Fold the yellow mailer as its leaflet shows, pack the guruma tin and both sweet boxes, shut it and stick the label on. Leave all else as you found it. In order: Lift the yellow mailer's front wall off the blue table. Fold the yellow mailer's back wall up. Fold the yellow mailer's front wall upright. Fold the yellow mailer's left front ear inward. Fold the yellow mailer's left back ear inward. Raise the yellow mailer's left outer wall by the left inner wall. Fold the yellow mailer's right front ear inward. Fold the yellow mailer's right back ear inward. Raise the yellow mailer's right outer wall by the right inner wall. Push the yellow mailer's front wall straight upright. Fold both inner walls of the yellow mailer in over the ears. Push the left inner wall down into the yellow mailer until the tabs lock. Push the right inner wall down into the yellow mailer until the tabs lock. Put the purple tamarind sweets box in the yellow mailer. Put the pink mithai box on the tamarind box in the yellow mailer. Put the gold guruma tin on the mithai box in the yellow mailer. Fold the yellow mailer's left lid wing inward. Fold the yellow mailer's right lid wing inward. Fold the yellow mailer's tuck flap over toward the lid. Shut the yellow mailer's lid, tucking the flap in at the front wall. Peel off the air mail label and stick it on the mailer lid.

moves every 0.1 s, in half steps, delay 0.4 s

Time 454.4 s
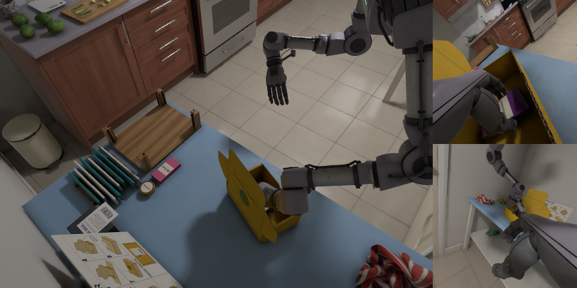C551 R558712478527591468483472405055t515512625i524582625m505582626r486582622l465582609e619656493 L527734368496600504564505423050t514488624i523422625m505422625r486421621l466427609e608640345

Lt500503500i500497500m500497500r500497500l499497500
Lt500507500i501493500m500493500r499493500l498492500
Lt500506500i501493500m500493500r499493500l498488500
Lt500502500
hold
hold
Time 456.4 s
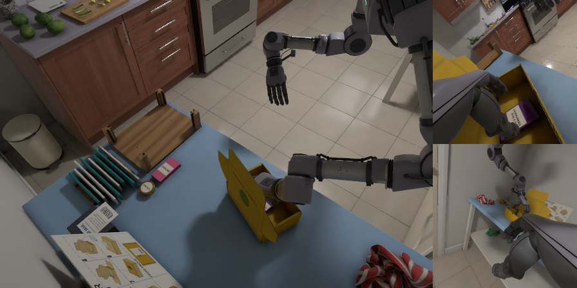C551 R558712478527591468483472406055t515512625i524582625m505582626r486582622l465582609e619656493 L527717368497600504564505423068t515495624i524412626m505412626r486411622l463412609e611631334

hold
Ri500501500
Rt500494500i501509499m500504499r500501500
Rt500478498i503526494m500518497r499510499l499504499
Rt500464492i504537488m500531493r498524496l497514496
Rt500462486i504538481m500542483r496541486l494528486
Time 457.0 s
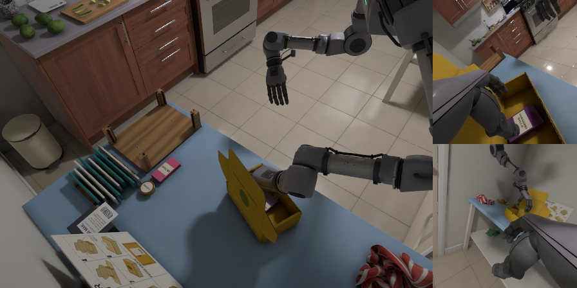C551 R558712478527591468483472405055t515512625i524582625m505582626r486582622l465582609e619656493 L527709369497600504564505423068t515495624i524412626m505412626r485411622l463412609e611622327

Rt501473485i503524485r496538482l492534477
Rt500484489i501512491l495523482
Rt499485490m500507494r499510492l498509491
Rm500504497l499506493
Rl499504496
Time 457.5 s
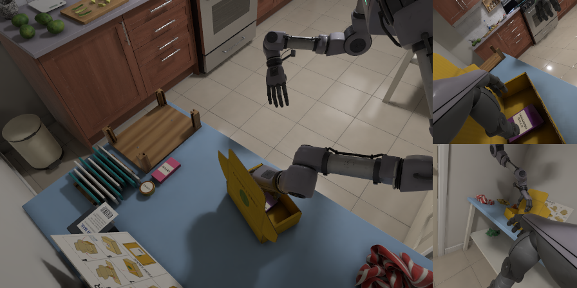C551 R558712478527591468483472405096t515477617i528625610m505622614r483617613l460605600e619656493 L527709369497600504564505423068t515495624i524412626m505412626r485411622l463412609e611622327

Rt500498497l499503496
hold
R502500508i500498502m500498502r500499502l500499502
R512494545503496503500t500503502i499495505m500495505r501495505l501496506
R522490583506494507500t500507504i499494505m500492507r501492508l502493508 L500500500
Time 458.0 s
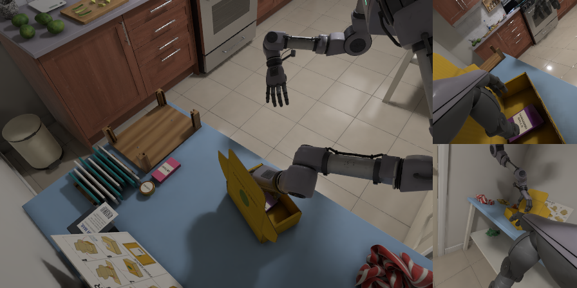C551 R558712478527591468483472405096t515463608i529632605m505633605r481633602l455624583e619656493 L527709369497600504564505423068t515495624i524412626m505412626r485411622l463412609e611622327

R526488603506494509500t500505504i499494505m500495505r501495505l501496505
R526488603506494509500t500504504i499495504m500495504r501495504l501497504
R526488601506492509500t500503504i499496504r500496503
R526488603508492510500t500507504i500497502m500497502
R526488603508492510500t500500501i500499501r500499501
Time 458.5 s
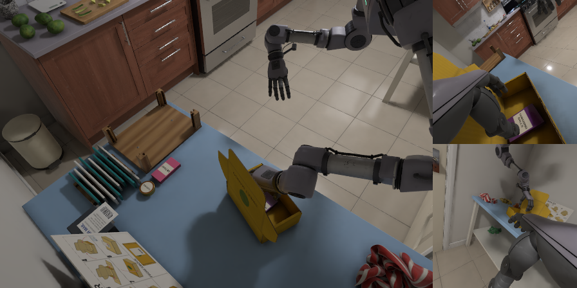C551 R561710491524593472487474404096t515467610i528627609m505627611r482627608l457618590e622657502 L527709368497600504564505423068t515495624i524412626m505412626r485411622l463412609e610622326

R526488603506492509500
R524488601506494509500
R526488601508494509500t500499500
R528488602508492509500
R526488601506492509500
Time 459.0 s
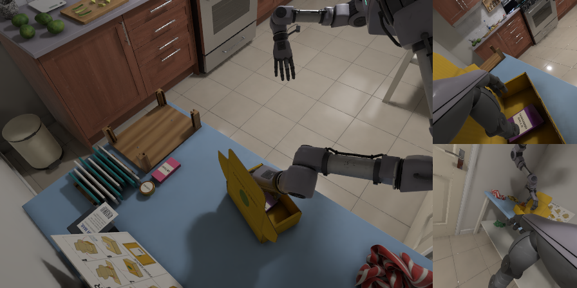C551 R567707519517596480496480402096t515472615i528622614m505622615r482622611l457617592e632650531 L527709368497600504564505423068t515495624i524412626m505412626r485411622l463412609e610622326

R526490603506494509500
R526490603508494509500
R526488603508492509500
R525488599506492509500
R526488601508492509500
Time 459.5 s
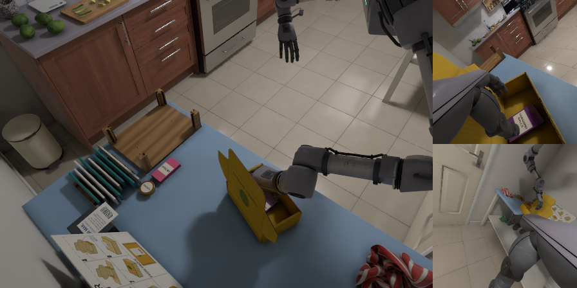C551 R574703548510599486504486401096t515470615i528622614m505622615r482622611l457617592e637634557 L527709368497600504564505423068t515495624i524412626m505412626r485411622l463412609e610622326

R525488595508494509500
R515492560505496505500
hold
hold
R500502498500500500500
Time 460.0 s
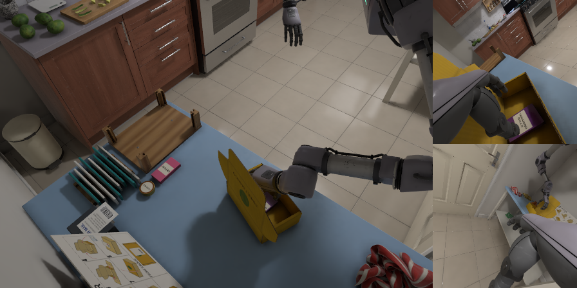C551 R581700576502600493512493401096t515470615i528622614m505622615r482622611l457617592e637617571 L527709368497600504564505423068t515495624i524412626m505412626r485411622l463412609e610622326

hold
hold
hold
hold
hold
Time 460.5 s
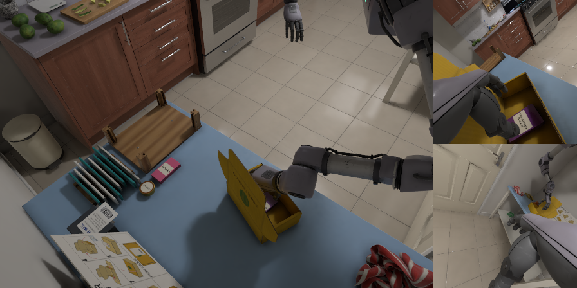C551 R582700581501600495513495401096t515470615i528622614m505622615r482622611l457617592e636614573 L527709368497600504564505423068t515495624i524412626m505412626r485411622l463412609e610622326

R498500498
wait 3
B501500502
B502498508
B503494517
B505491525
B507489533
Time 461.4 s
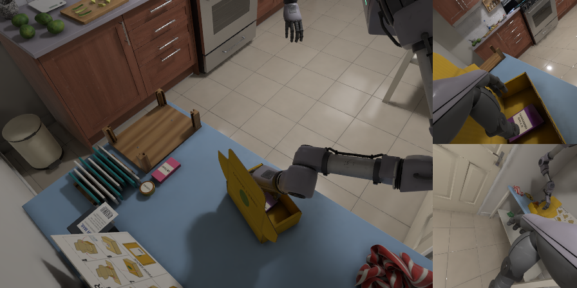C551 R582700581501600495513495401096t515470615i528622614m505622615r482622611l457617592e636615573 L527709368497600504564505423068t515495624i524412626m505412626r485411622l463412609e610622326

B509486541
B511484549
B512482555
B514479562
B515477568
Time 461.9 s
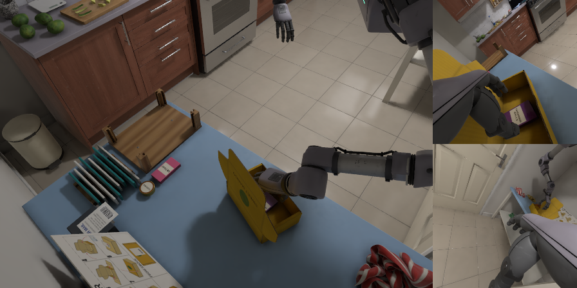C551 R567700582501600495522495403096t515470615i528622614m505622615r482622611l457617592e624615578 L532709366496600504571505430068t515495624i524412626m505412626r485411622l463412609e618622330

B516476573
B517476575
B517475577
B518474579
B518474581
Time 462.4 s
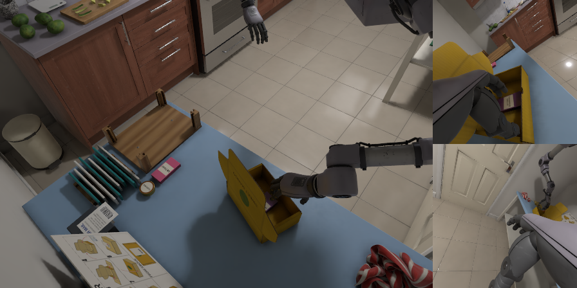C551 R531700580502600495544495410096t515470615i528622614m505622615r482622611l457617592e590615589 L547709362495600503585505448068t515495624i524412626m505412626r485411622l463412609e638622346

B518474580
B518474580
B518474578
B517475576
B516477570
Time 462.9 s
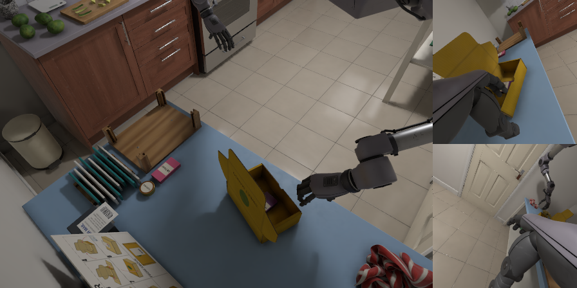C551 R487700565504600496569495428096t515470615i528622614m505622615r482622611l457617592e540615591 L568709361495600501597506476068t515495624i524412626m505412626r485411622l463412609e658622373

B515478567
B514480562
B512482555
B510484549
B509486542
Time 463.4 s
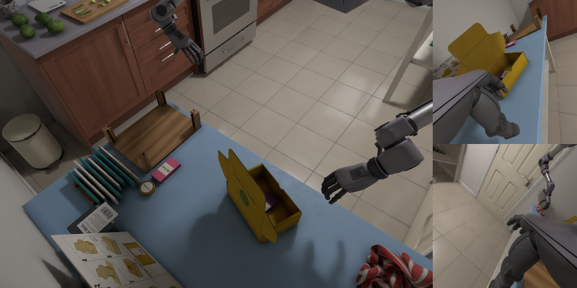C551 R450700539505600497587494450096t515470615i528622614m505622615r482622611l457617592e493615579 L586709367495600500600505505068t515495624i524412626m505412626r485411622l463412609e670622404

R501500502 B507489533
B505492525
B503494517
B501497507
B500499504
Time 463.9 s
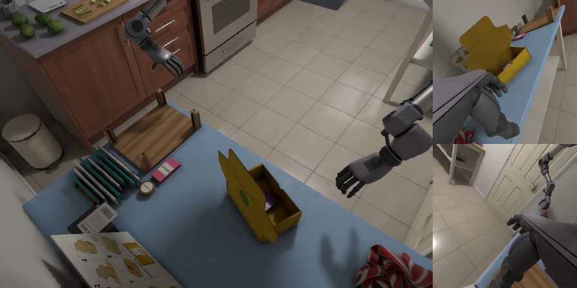C551 R431700516505600498594495468096t515470615i528622614m505622615r482622611l457617592e464615562 L597709373495600499597505523068t515495624i524412626m505412626r485411622l463412609e672622428

B498497509
B496494518
B494491526
B492488535
B490485544
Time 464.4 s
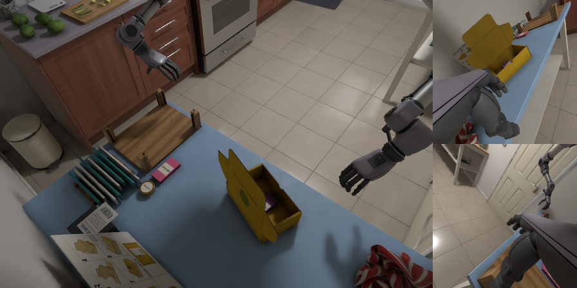C551 R427700510505600498596494472096t515470615i528622614m505622615r482622611l457617592e456614557 L600709375495600498596505528068t515495624i524412626m505412626r485411622l463412609e672622434

B489484549
B488481556
B486478563
B485476569
B485476572
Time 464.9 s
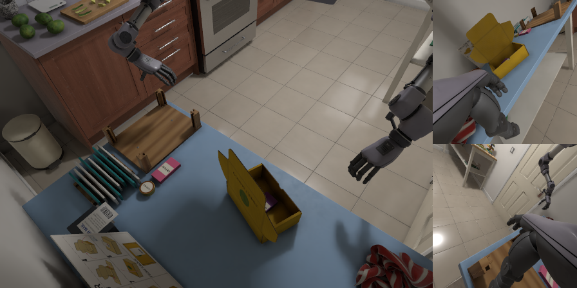C551 R422700500505600499599495485096t515470615i528622614m505622615r482622611l457617592e446615550 L611709387495600498591505540068t515495624i524412626m505412626r485411622l463412609e674622453

B484475576
B484474578
B483472581
B483472579
B483472580
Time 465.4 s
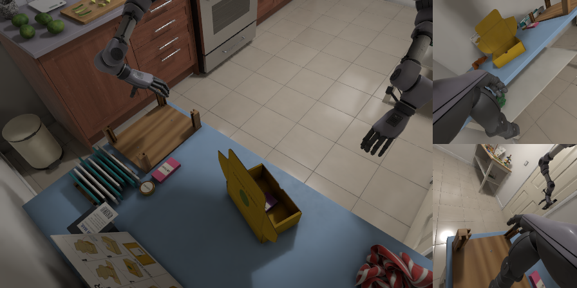C551 R416700476505600501599495510096t515470615i528622614m505622615r482622611l457617592e428615532 L627709416496600497578505562068t515495624i524412626m505412626r485411622l463412609e673622493

B484473579
B484474578
B484475574
B485476570
B486478566
